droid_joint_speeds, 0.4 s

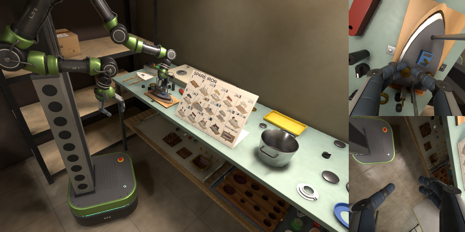R joints -3 -48 130 0 -104 1, 162 -217 164, 31 1 -95, 95 4 31, 49, tips 0 -34 146, 12 32 147, -12 32 147. L joints -5 21 51 27 -102 42, 508 139 57, 0 1 -100, -78 -63 -1, 11, tips 0 16 144, 12 -8 144, -12 -17 147. Torso joints 839. Base. Camera 152 -1129 775, 27 76 -59, 95 -31 4

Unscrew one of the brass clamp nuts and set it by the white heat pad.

[0.01, 0.00, 0.00, 0.00, 0.01, -0.01, 0.61, 0.000, 0.000, 0.000, 0.000, 0.000, 0.000, 0.000, 0.000, 0.000, 0.06, -0.19, 0.31, 0.26, 0.29, 0.63, 1.00, 0.000, -0.013, -0.005, 0.000, 0.003, 0.002, 0.000, 0.018, -0.008, 0.000, 0.000, 0.000, 0.000]
